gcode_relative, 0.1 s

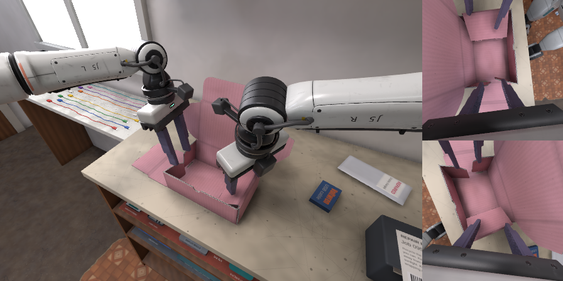R 472 13 84, 29 3 -96, 69 -70 19, 70. L 524 197 82, -2 -17 -99, -97 25 -2, 50. Base. Camera 149 19 471, 74 18 -64, 23 -97 0

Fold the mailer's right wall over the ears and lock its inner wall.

T1 G91 G1 X0.7 Y1.1 Z-3.4 A-1.4 B-3.6 C-1.6 S69.9
T2 G91 G1 X0.0 Y0.0 Z0.0 A0.0 B0.0 C0.0 S52.3
